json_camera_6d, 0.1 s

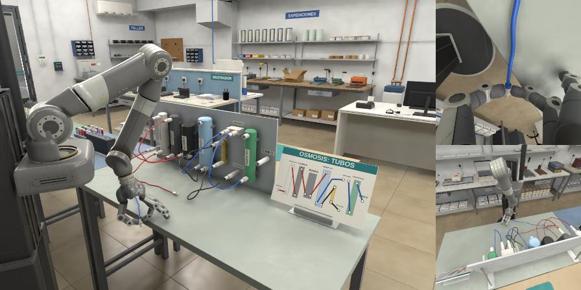R -311 313 1202, 26 95 17, 93 -29 23, 7, tips 0 -18 157, 30 106 170, 0 13 159, -30 105 171. Base. Camera 670, -1 -95 -31
{"arm": {"position": [-0.311, 0.313, 1.202], "rotation": [-0.267, -0.095, 0.959, 0.928, -0.293, 0.229], "gripper": 0.007, "thumb": [0.000, -0.018, 0.157], "index": [0.030, 0.106, 0.170], "middle": [0.000, 0.013, 0.159], "ring": [-0.030, 0.105, 0.171]}, "base": [0.000, 0.000, 0.000]}

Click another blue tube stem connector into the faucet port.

{"arm": {"position": [-0.284, 0.292, 1.197], "rotation": [-0.349, -0.026, 0.937, 0.909, -0.254, 0.331], "gripper": 0.000, "thumb": [0.000, -0.003, 0.148], "index": [0.030, 0.100, 0.174], "middle": [0.000, -0.010, 0.145], "ring": [-0.030, 0.098, 0.175]}, "base": [0.000, 0.000, 0.000]}
